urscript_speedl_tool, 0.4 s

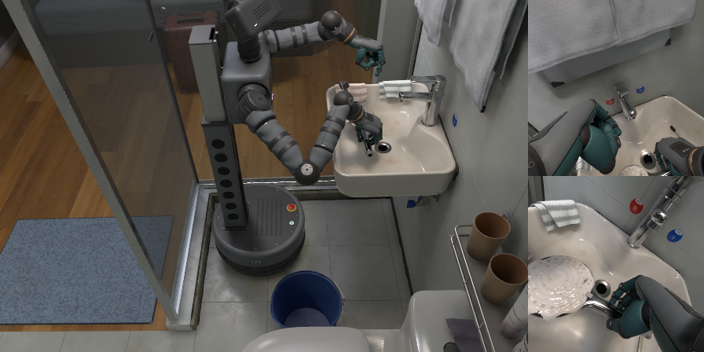R 272 1078 1166, -6 99 11, 100 5 3, 17, tips 12 27 126, 24 61 123, 4 59 129, -12 60 122, -20 40 96. L 296 876 1256, 19 92 -35, -98 20 -1, 0, tips 21 -44 81, 17 -53 123, 6 -43 75, -10 -40 66, -22 -39 59. Camera 1903, -6 73 68, 100 8 0

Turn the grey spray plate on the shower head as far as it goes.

speedl(in_tool([-0.038, 0.063, -0.154, 0.28, 0.29, -0.40]), a=5) # right
rq_move(246) # right
set_thumb([0.006, -0.018, 0.018]) # right
set_index([-0.001, -0.003, -0.003]) # right
set_middle([0.000, -0.005, 0.002]) # right
set_ring([0.000, 0.000, 0.000]) # right
set_little([0.000, 0.000, 0.000]) # right
speedl(in_tool([0.000, 0.000, 0.000, 0.00, 0.00, 0.00]), a=5) # left
rq_move(255) # left
set_thumb([0.000, 0.000, 0.000]) # left
set_index([0.000, 0.000, 0.000]) # left
set_middle([0.000, 0.000, 0.000]) # left
set_ring([0.000, 0.000, 0.000]) # left
set_little([0.000, 0.000, 0.000]) # left
